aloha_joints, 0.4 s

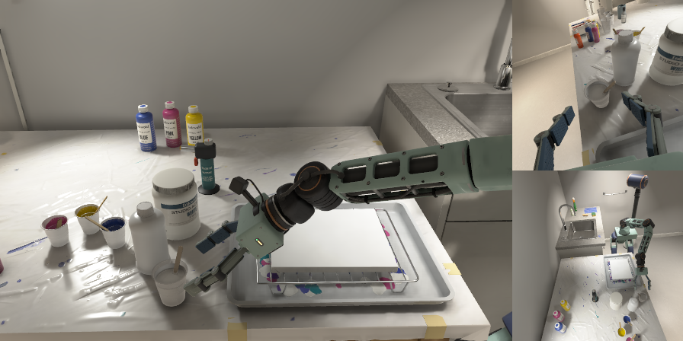R joints -30 66 -55 78 -74 -28 -65, 840 -22 92, 76 -5 -64, -8 -100 -1, 105. Torso joints 258. Camera 739 607 652, -1 -87 -49, -100 2 -1
[-0.521, 1.151, -0.964, 1.353, -1.288, -0.490, -1.138, 0.76, 0.258]

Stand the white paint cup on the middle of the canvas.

[-0.461, 1.217, -0.944, 1.235, -1.325, -0.485, -1.076, 0.73, 0.258]
